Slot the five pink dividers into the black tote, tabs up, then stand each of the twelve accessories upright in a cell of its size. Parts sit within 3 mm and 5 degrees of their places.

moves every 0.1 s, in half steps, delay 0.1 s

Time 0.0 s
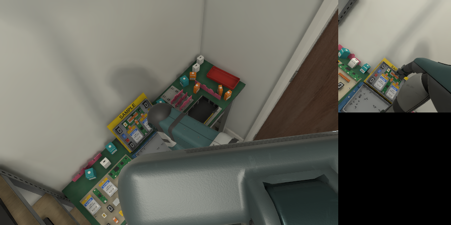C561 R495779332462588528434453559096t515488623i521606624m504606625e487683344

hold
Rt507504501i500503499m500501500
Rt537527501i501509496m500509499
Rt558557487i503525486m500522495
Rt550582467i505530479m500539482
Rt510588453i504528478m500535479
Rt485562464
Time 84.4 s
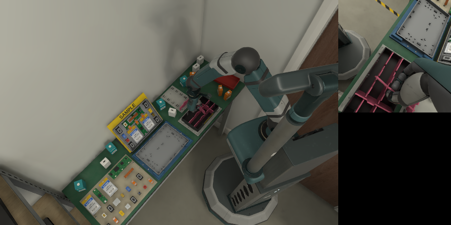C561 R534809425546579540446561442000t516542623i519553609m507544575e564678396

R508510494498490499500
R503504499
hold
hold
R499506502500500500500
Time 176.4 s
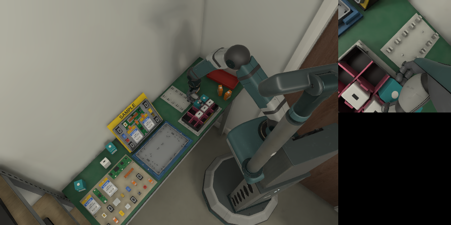C561 R531821438551573454445568549036t512517624i523566596m505570602e561692414

hold
hold
R500500500t503492500m500499500
hold
Rt503492500m500501500
Rt502492499m500501500
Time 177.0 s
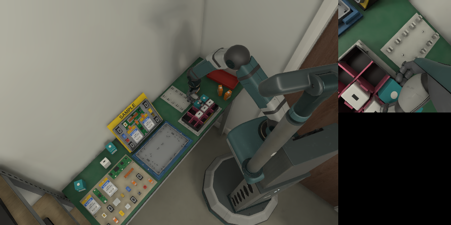C561 R531821438551573454445568549041t514511624i523565596m505569602e561692414

R500500500t501496500i500501500
Rt500497500
hold
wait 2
R499494502
R497484501
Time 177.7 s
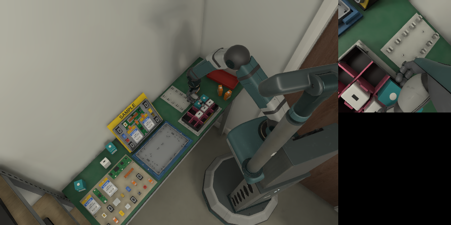C561 R531821438551573454445568549048t515505624i523566596m505570602e561692414

R497460501
R500438500
R511418493502506501500
R523412483504516501500
R547420462509534505500
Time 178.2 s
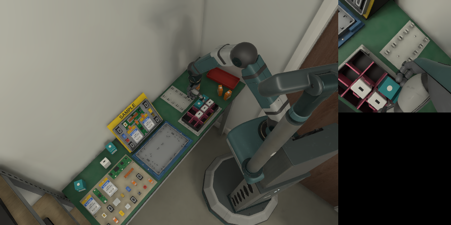C561 R532805436547574453447567552048t515505624i523566596m505570602e568681407

R568440445512548508500
R562464452510544508500
R538484469505530504500
R515496486
hold
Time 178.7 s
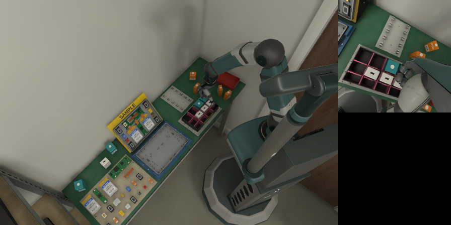C561 R543796426528580447463560571048t515505624i523566596m505570602e582668396

R503500499500500500500
hold
hold
hold
B498500495
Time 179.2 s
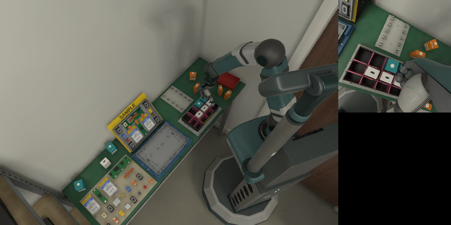C561 R543796426528580447463560571048t515505624i523566596m505570602e582668396

B494500486
B489500475
B484500465
B480501456
R502500501 B476501447
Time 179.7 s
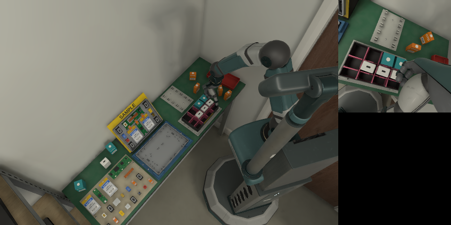C561 R553796427523580445470560574048t515505624i523566596m505570602e588668393

B472501440
B469502434
B466502427
B464503422
B463503419
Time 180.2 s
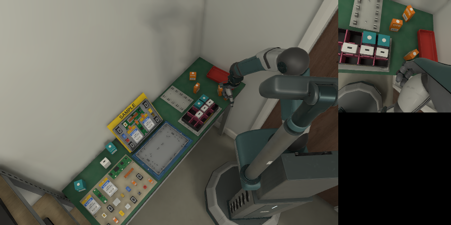C561 R576796424508580441489560579048t515505624i523566596m505570602e602668382

B462503417
R502500501 B461503417
B461503417
B462503418
B464503421
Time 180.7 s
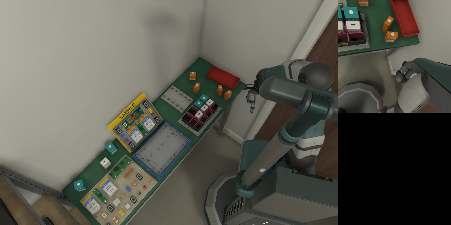C561 R604796413490580441513560579048t515505624i523566596m505570602e616668365

B466503426
B468503432
B470502438
R497500501 B474502446
R497500501 B478502453
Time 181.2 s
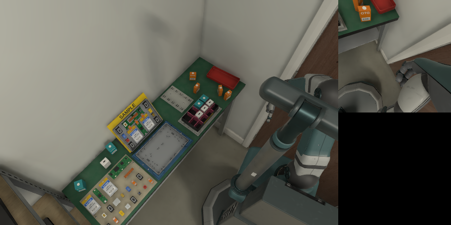C561 R622796398476580445532560574048t515505624i523566596m505570602e622668349

B483501462
B487501471
B491501481
R499500502
B496501502
